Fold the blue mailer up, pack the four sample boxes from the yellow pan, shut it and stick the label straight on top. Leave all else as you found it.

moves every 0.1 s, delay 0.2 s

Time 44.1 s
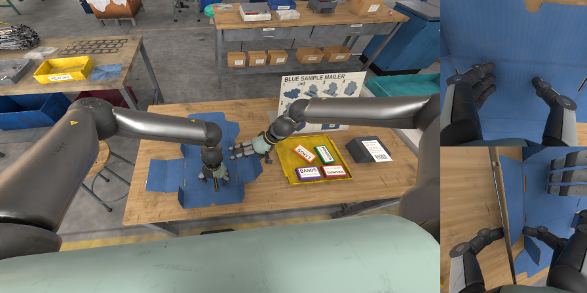C556 R531657343468595497406467491028t500476629i523603629m500522631r477603629e608553314 L494671321501600501401502490064t500542645i523460647m500460647r477460647e428568316 E494556

R486494501 Lt500503499i500498498m500499498r500499498
R512499506499500504500t500502500 Lt500504499i500498498m500501498r500499498
R532503511498500515500t500502500 Lt500504499m500502499
R536506514498500519500t500502500 Lt500505500i500498500m500503500
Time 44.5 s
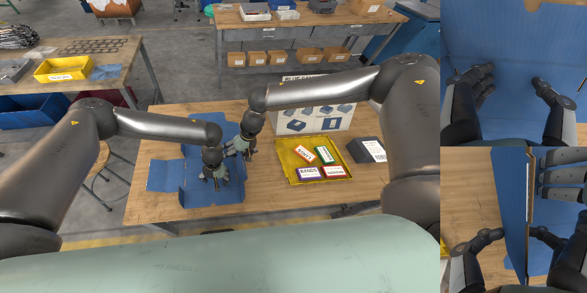C556 R524653343490599499401490490028t500476629i523603629m500522631r477603629e598549321 L495671321501600500401501490067t500542644i523459646m500458646r477459646e431568315 E494556

R526504524498500515500 Lt500504501i500496502m500503502r500499502
R512498538499500508500t500501500
R494493539500500500500t500499500e478494516
R478489527501500492500
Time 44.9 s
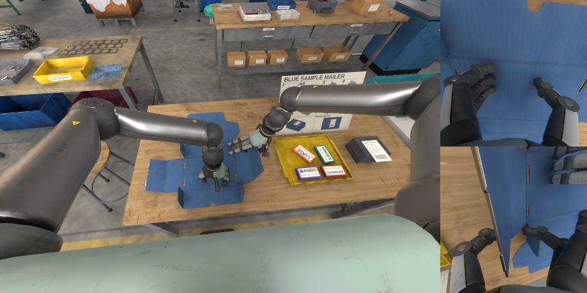C556 R535655352467594497406467491026t500478629i523603629m500522631r477603629e609553313 L494671321501600501401501490067t500545644i523462645m500461645r477461645e428568316 E494556

R466491513502500486500
R458499503503500483500 Lt500497501i500497501m500498501
R464503499502500486500 Lt500496501i500496502m500497501r500496501
R482502498501500493500 Lt500494501i500494502m500496502r500494502
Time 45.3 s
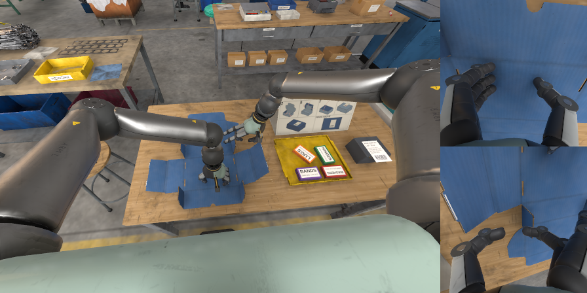C556 R525652362480598498403480490027t500477629i523603629m500522631r477603629e589549324 L495671321501600501401501490067t500545645i523461646m500460646r477461646e429569315 E494556

Lt500494501i500494502r500494502
hold
Lt500497500m500500501r500496501
hold
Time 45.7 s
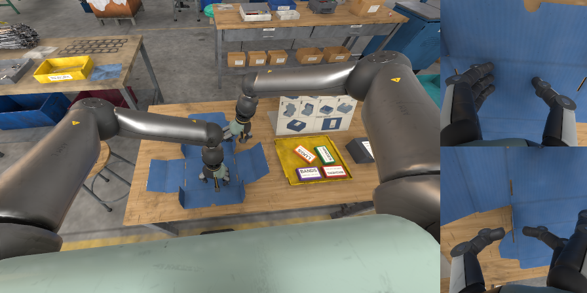C556 R519653362489599499401489490027t500477629i523603629m500522631r477603629e583549327 L495671321501600501401501490066t500541645i523458647m500457647r477458647e429568315 E494556

hold
R500500502
hold
hold
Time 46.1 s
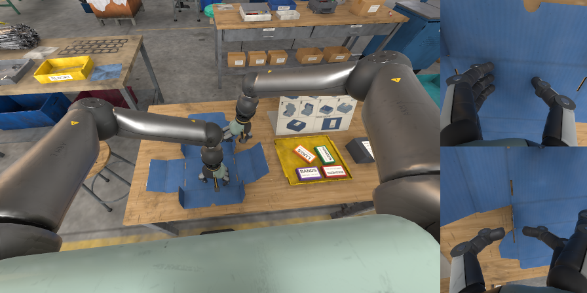C556 R519653362489599499401489490027t500477629i523603629m500522631r477603629e583550327 L494671321501600501401502490066t500541645i523458647m500458647r477458647e429568315 E494556

hold
R500509500
R500517500
R500520500
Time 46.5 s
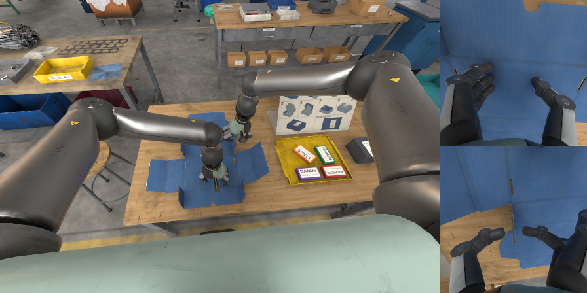C556 R519654363489599499401489490027t500477629i523603629m500522631r477603629e582550327 L494671321502600501401502490066t500541645i523458647m500458647r477458647e428568315 E494556

R500517501
R500511500
R500503500
hold
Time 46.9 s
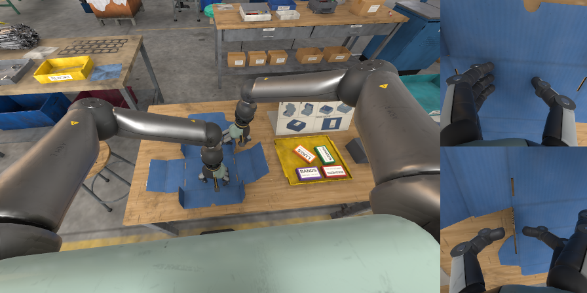C556 R519662363489599499401489490027t500477629i523603629m500522631r477603629e581555327 L494671321502600501401502490066t500541645i523458647m500458647r477458647e428568315 E494556

hold
Rt500503500m500497500
Rt500505500m500495500
Rm500495500
Rt500504500m500495500
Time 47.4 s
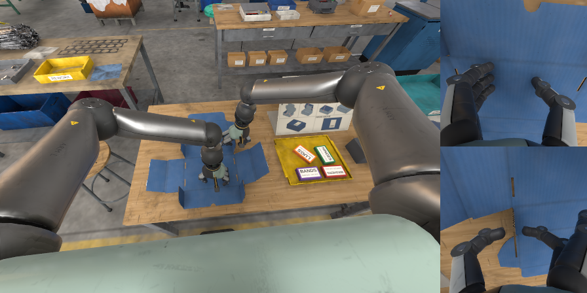C556 R519662363489599499401489490023t500479629i523603629m500519631r477603629e581555327 L494671321502600501401502490066t500541645i523458647m500458647r477458647e428568315 E494556

Rt500503500m500495500
Rt500503500m500495500
Rt500503500m500495500
Rt500504500m500495500
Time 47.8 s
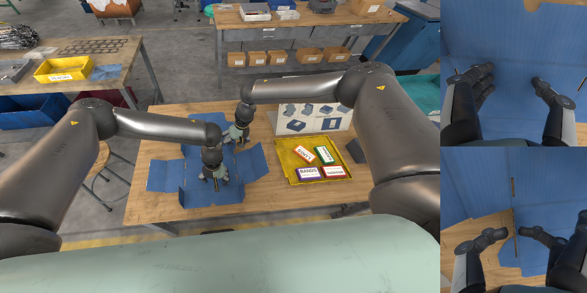C556 R519662363489599499401489490013t500483629i523603629m500513631r477603629e581555327 L494671321502600501401502490066t500541645i523458647m500458647r477458647e428568315 E494556

Rt500504500m500495500
Rt500504500m500495500
Rt500504500m500495500
Rt500505500
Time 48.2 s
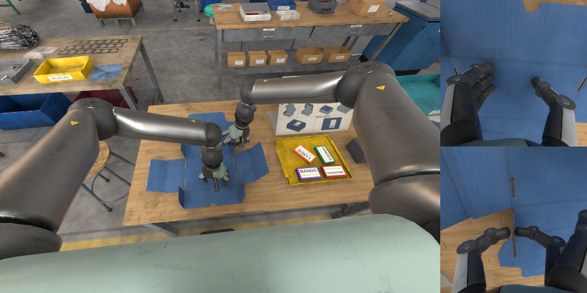C556 R519662363489599499401489490004t500487629i523603629m500508631r477603629e581555327 L494671321502600501401502490066t500541645i523458647m500458647r477458647e428568315 E494556

R499501499t500500499m500499499
R498502499t500505496i500497503m500491494r500497503
R497502494t500510492i500495504m500483487r500495504e497499501
R497500486t500514490i500494505m500478483r500494505
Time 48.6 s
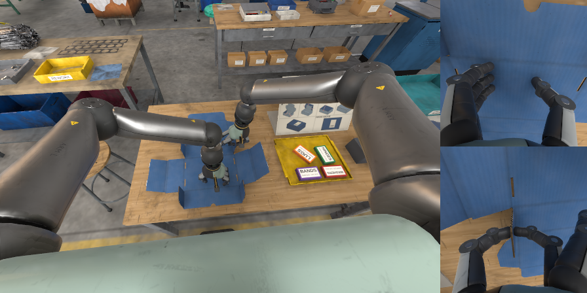C556 R518662363489599499401489490000t500489629i523602629m500506630r477602629e580555327 L494671321502600501401502490066t500541645i523458647m500458647r477458647e428568315 E494556

R499499480i500494505m500479484r500494505
R502501477i500494505r500494505
R503504476i500493505r500493505
R503507476i500493504r500493504
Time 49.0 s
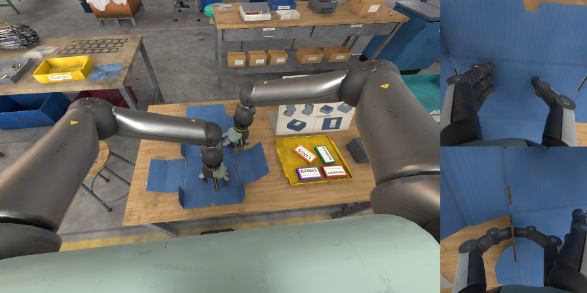C556 R518661357489599500401489490000t500489628i523595635m500505629r477595635e583554326 L495671321502600500401502490066t500541645i523458647m500458647r477458647e428568315 E494556

R503510477i500493504r500493504
R503512478i500493504r500493504
R503515479i500493504r500493504
R502517481i500493504r500493504
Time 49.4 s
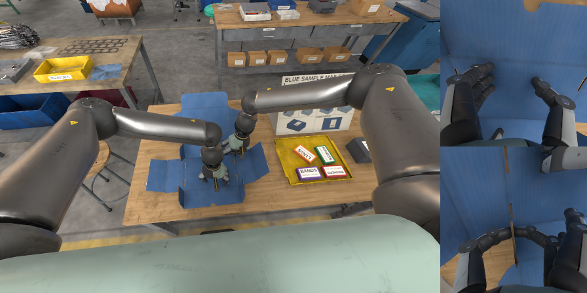C556 R518664349489599500401489490000t500489628i523587640m500505629r477587640e586556325 L494671321502600501401502490066t500541645i523458647m500458647r477458647e428568315 E494556

R502517483i500493503r500493503e498507500
R502519485e497509500
R502515488e499511499
hold
